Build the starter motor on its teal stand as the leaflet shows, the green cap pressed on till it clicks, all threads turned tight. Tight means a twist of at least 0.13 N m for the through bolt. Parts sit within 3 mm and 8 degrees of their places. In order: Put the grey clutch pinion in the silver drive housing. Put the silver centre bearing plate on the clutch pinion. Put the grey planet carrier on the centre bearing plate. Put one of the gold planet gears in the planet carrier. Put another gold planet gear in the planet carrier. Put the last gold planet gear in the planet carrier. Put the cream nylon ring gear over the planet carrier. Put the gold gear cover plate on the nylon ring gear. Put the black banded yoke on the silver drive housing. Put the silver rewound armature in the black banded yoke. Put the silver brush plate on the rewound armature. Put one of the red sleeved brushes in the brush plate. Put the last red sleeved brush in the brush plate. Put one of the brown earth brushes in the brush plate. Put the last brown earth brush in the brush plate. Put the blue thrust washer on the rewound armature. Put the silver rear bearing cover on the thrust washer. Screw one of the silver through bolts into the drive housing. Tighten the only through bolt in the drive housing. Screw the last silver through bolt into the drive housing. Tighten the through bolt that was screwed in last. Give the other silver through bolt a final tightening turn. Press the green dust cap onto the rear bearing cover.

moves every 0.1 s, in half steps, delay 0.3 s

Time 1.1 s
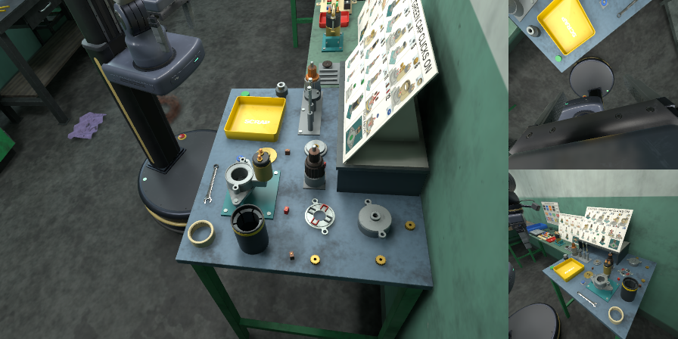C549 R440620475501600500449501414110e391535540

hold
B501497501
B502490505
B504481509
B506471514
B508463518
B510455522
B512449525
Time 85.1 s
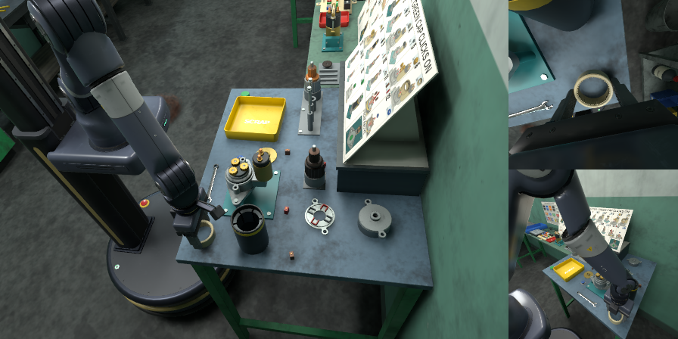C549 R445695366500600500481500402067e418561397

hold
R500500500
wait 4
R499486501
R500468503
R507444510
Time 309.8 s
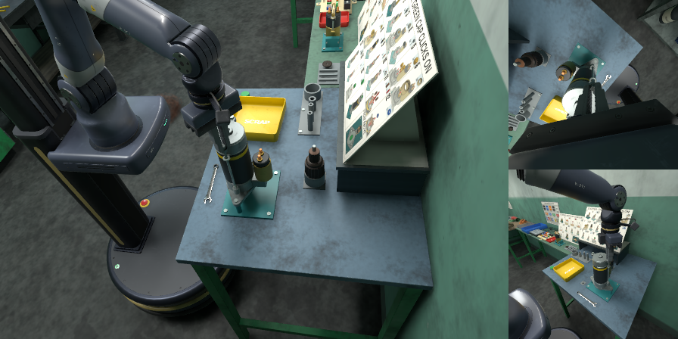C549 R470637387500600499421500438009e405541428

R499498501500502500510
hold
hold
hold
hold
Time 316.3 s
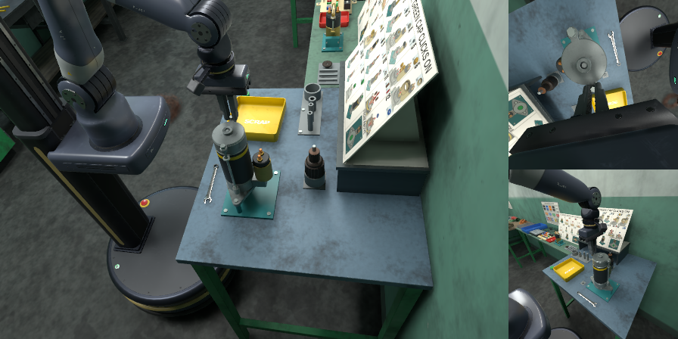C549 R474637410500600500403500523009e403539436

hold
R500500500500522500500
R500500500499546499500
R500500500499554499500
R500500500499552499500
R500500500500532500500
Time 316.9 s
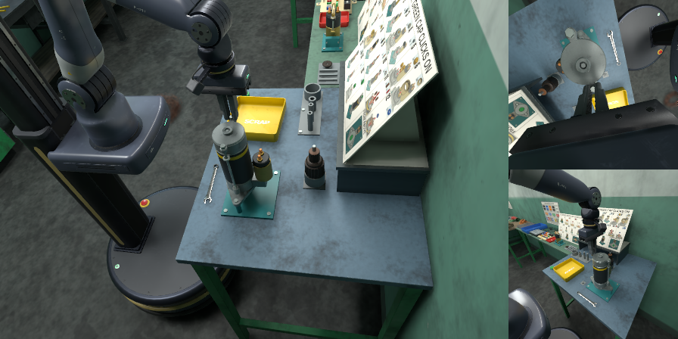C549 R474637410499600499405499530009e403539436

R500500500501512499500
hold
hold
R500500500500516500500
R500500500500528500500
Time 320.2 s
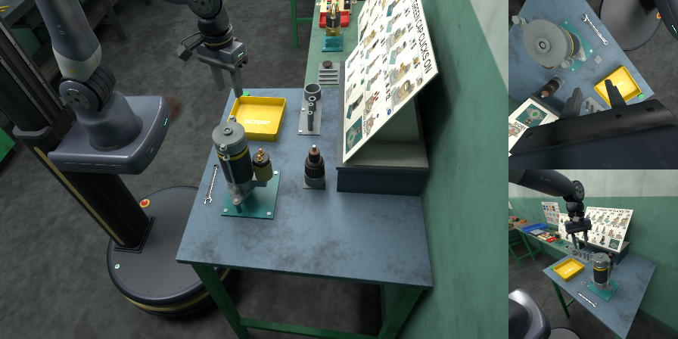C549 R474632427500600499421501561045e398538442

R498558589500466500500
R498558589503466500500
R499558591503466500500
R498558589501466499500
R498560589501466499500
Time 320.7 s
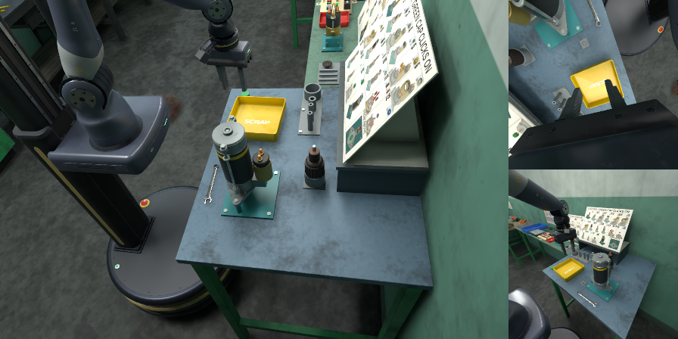C549 R473648452500600499405500531045e404539447

R499558591503466500500
R501556589503466500500
R499558591501466499500
R499558591501466499500
R499558588501466501500
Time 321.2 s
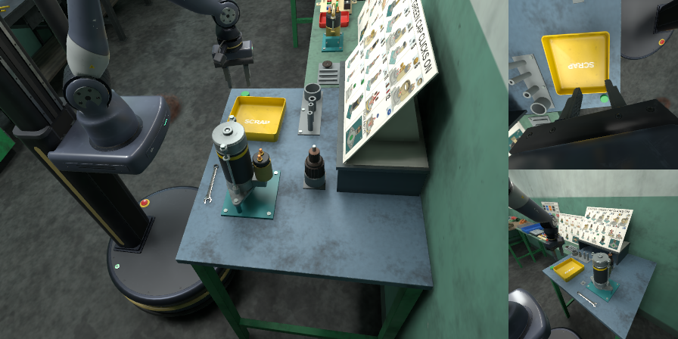C549 R473665477500600500400500500045e415544457

R499562576501472501500
R498562559501478499500
R499548533501488499500
R499532513
R500514500
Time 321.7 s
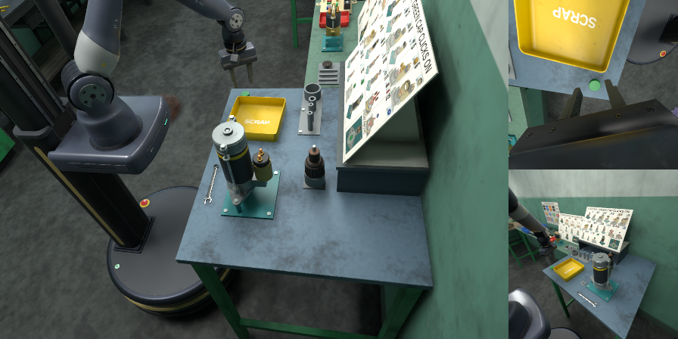C549 R473682501500600499404499470045e427555473

R499504499
hold
hold
hold
hold
R498498496
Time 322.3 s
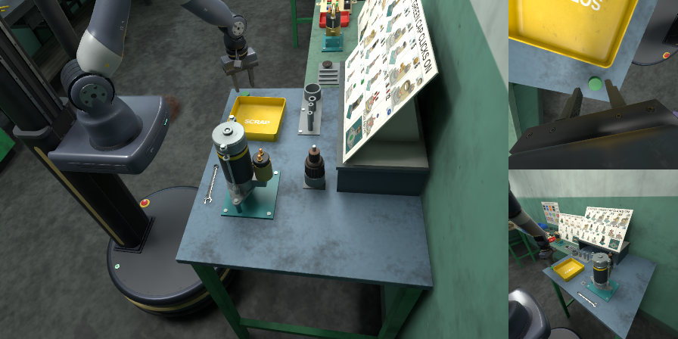C549 R473688504500600500406500467045e431560478

hold
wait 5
R497506500
R496514502
R496526504
R494534506501500501500
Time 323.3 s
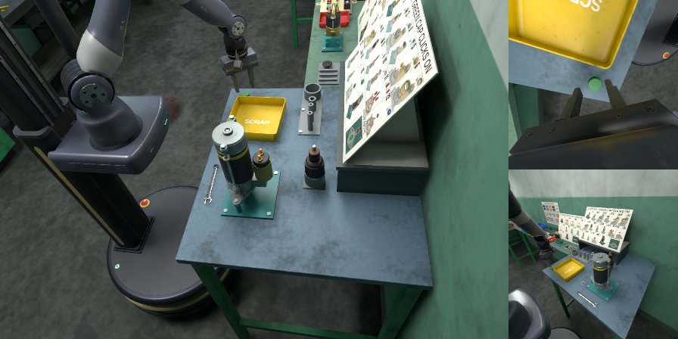C549 R473688503500600500406500467045e431560478

R494530503
R497518500
R499508499
hold
hold
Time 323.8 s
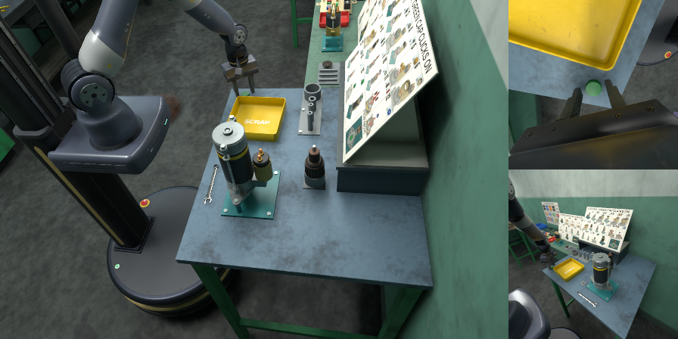C549 R472696505499600500406499467045e434564480

R499498499501500499478
hold
R499500499500500500500
hold
hold
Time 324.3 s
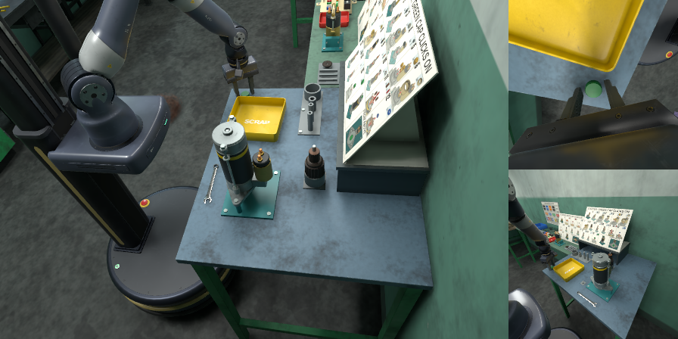C549 R472696505500600501406500467038e435565481

hold
hold
R499500499500500500492
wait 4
R499488499500498500500
R499472499500496500500
R499446499500492500500
R498426493500488500500
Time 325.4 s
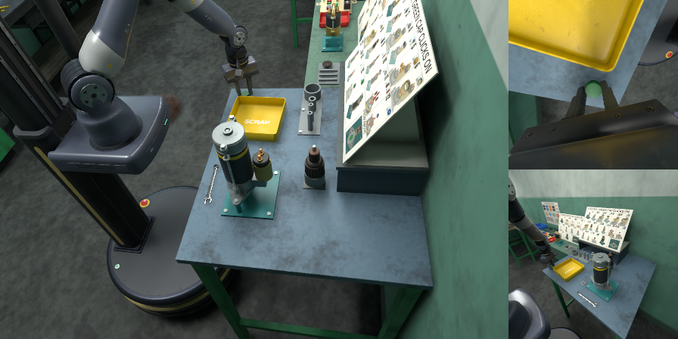C549 R472696505500600500406500467030e435565481

R498418470500486500500
R499420446500484500500
R500432428500482500500
R500440417499482501500
R498444412499484501500
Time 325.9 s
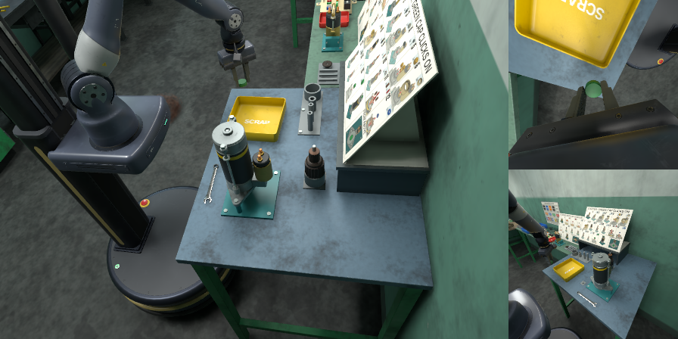C549 R472679501500600501409500458030e427555475

R498444410499482501500
R498444410500482500500
R498444410500482500500
R499444411497484500500
R499444411497484500500
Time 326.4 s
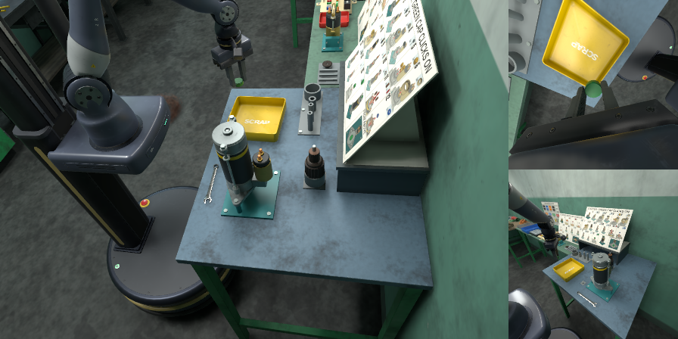C549 R472663478500600501418500443030e416545459

R499446411499482501500
R499446411499482501500
R501444409500482500500
R501444409500482500500
R501444409499484501500
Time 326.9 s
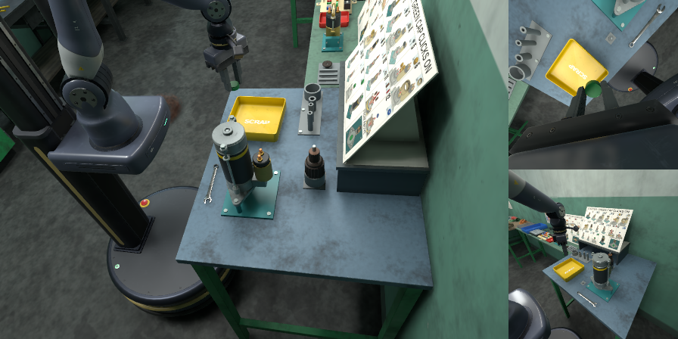C549 R472649456500600501428500431030e404539448

R499446411499484501500
R499450408500482500500
R501458404499482499500
R501474401497482500500
R501488398499484501500
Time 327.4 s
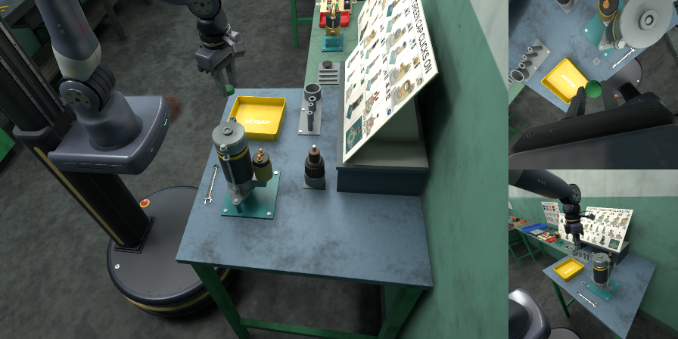C549 R472632429500600501442501419030e397537442

R501504407499486501500
R501516424500488500500
R500522453
R498524479
R497516494497500500500
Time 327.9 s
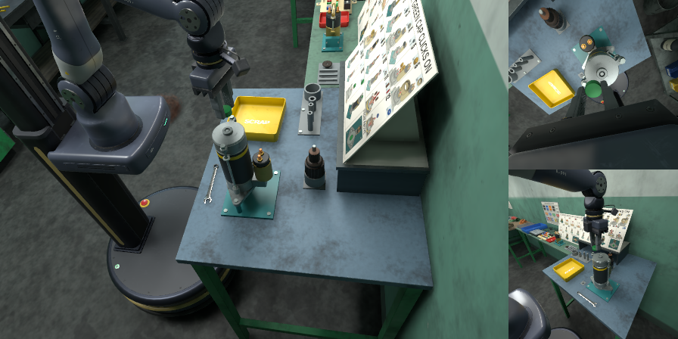C549 R472628403500600501455500411030e400538436

hold
hold
hold
hold
hold
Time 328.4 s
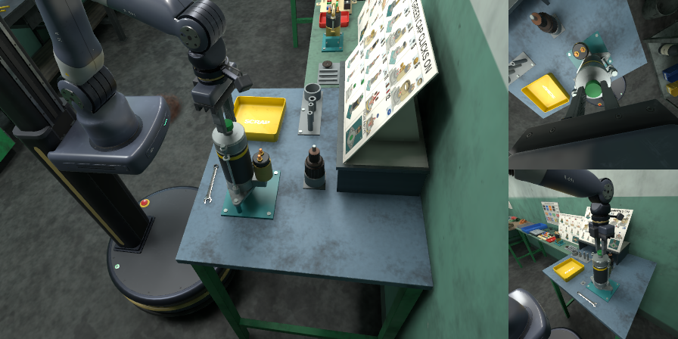C549 R472632398500600500456500410030e403540433

R500500500
hold
R499500501
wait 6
R500500500
R497504500
R497508500
R497510500
R499510499
R499510499
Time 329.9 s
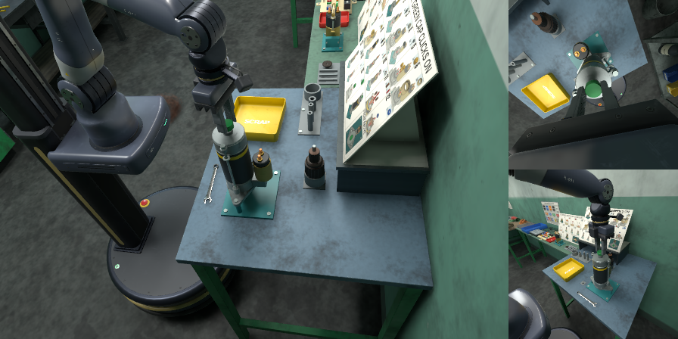C549 R472633398500600500456500410030e403540433

R497508500
R499510501
R500510500
R500508500
R499512499
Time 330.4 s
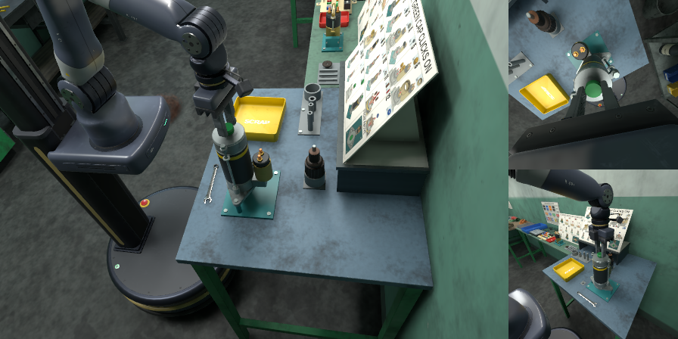C549 R472636398500600500456500410030e404540432

R499516499
R500500500
hold
hold
hold
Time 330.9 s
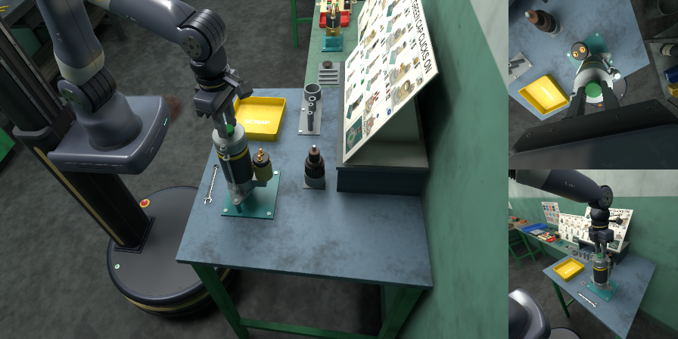C549 R472637398500600500456500410030e404540432

hold
hold
R500496500
hold
hold
hold
hold
hold
hold
R500500500
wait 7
R500500500500500500512
hold
hold
hold
hold
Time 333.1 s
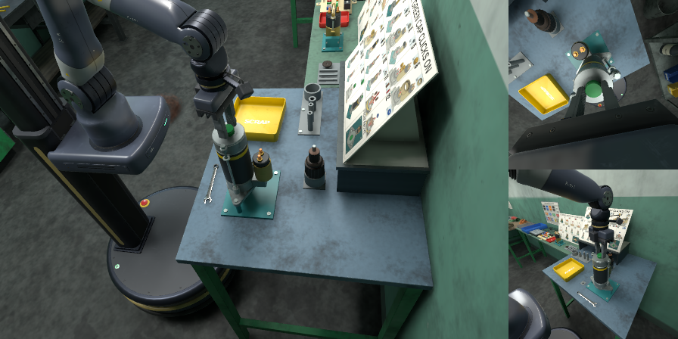C549 R472637398500600500456500410036e404540432

hold
R497484500500498500500
R497468500500496500500
R490446504501492499500
R482434513501488499518
R462430528500486500500
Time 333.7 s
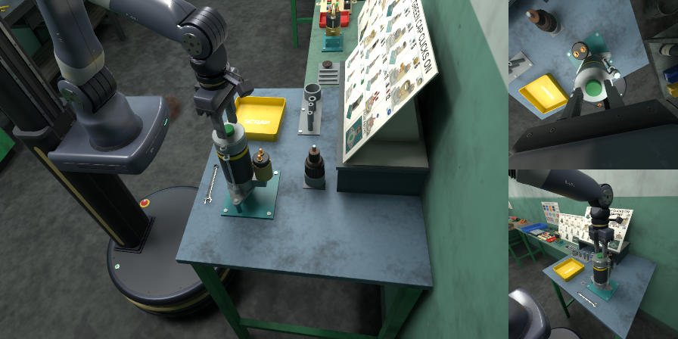C549 R472635398500600500457500410042e404540432

R444436544500484500500
R433442552500484500500
R432446554501484501500
R436452549501484501500
R443458542501486501500
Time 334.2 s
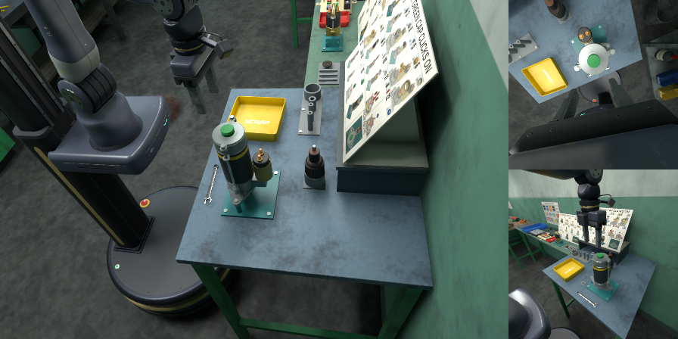C549 R463617406501600500469500405060e391536439

R460468531500490500500
R476482519
R489492509501498501500
hold
hold
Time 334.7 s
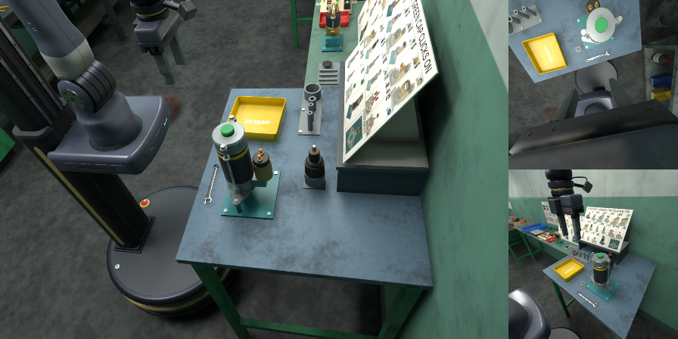C549 R448606417501600500481500402060e371535448

hold
hold
hold
hold
hold
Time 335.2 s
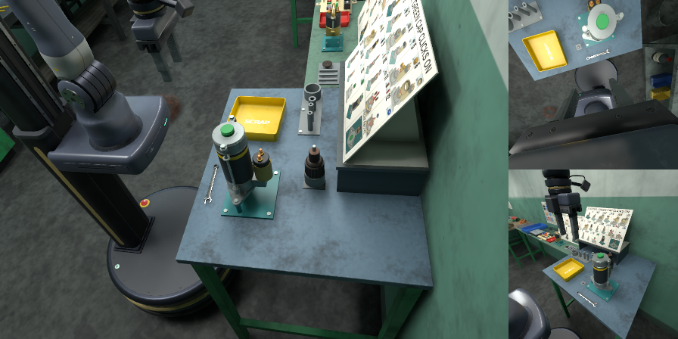C549 R447606418500600501481501402060e369535449

hold
hold
hold
hold
hold
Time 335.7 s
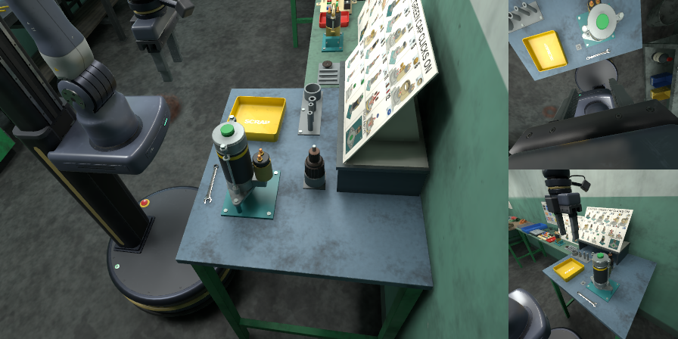C549 R448606418500600501481501402060e369535449

done
